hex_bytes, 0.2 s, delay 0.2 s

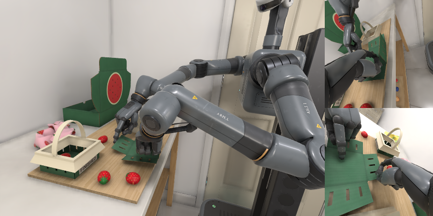R -118 294 626, 1 100 0, -70 0 -72, 0, tips 35 77 94, 30 111 120, 6 40 65, -13 37 59. L -18 303 466, -1 100 1, 32 1 -95, 0, tips 35 -77 94, 30 -111 120, 6 -41 65, -13 -38 59. Base. Camera 1141, 2 27 96, 100 -7 0

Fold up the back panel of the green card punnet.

8FD740784800800800FFF8008008008007F2807800800800800800800800800800800800800FFF800800800800800800800800800800800800800800800
